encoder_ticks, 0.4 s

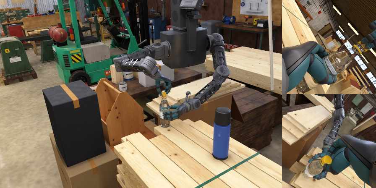R joints 79 73 -68 89 123 -98 -84, 467 -393 1493, 3 -1 -100, -26 97 -2, 24, tips 16 31 123, 23 70 125, 7 69 124, -10 43 56. L joints 55 -15 -91 51 -133 -16 -79, 464 -388 1369, -34 -94 2, -94 34 0, 53, tips 15 -14 124, 20 -81 125, 4 -82 125, -13 -83 122. Torso joints 758. Base. Camera 1707 -914 2090, -87 27 -40, 33 94 -8
2947,2879,1279,3066,3448,934,1096,24,16,31,123,23,70,125,7,69,124,-10,43,56,2673,1882,1013,2625,536,1870,1150,53,15,-14,124,20,-81,125,4,-82,125,-13,-83,122,758,0,0,2048

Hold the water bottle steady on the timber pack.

2955,2875,1287,3062,3449,921,1106,8,18,57,112,21,54,121,7,56,120,-10,43,56,2673,1883,1013,2626,536,1871,1151,38,16,-44,117,20,-63,123,4,-73,123,-12,-79,121,758,0,0,2048
